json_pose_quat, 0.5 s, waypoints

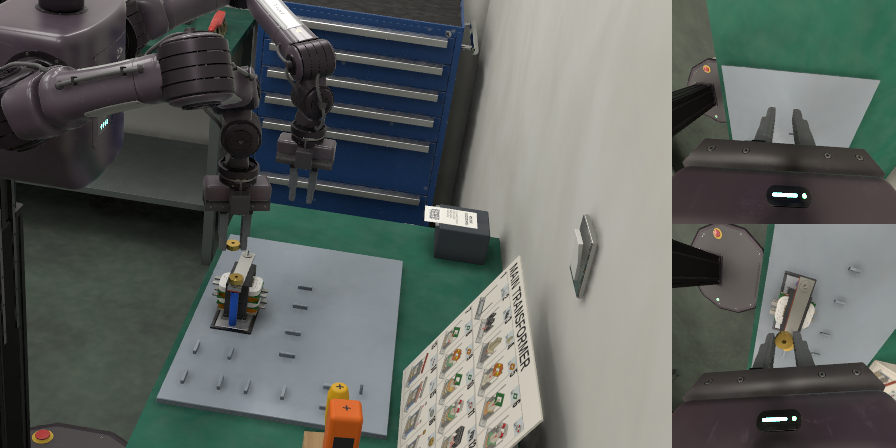R 366 -14 162, 0 0 -100, 94 34 0, 25. L 450 247 147, 0 0 -100, 100 1 0, 24. Base. Camera 618 -1462 975, -5 89 -46, 99 11 12
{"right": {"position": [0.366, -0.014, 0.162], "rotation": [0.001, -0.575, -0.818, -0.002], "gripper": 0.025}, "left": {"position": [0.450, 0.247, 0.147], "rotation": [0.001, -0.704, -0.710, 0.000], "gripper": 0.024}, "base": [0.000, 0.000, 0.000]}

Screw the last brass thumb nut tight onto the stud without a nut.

{"right": {"position": [0.379, 0.044, 0.172], "rotation": [0.002, -0.192, -0.981, -0.002], "gripper": 0.016}}
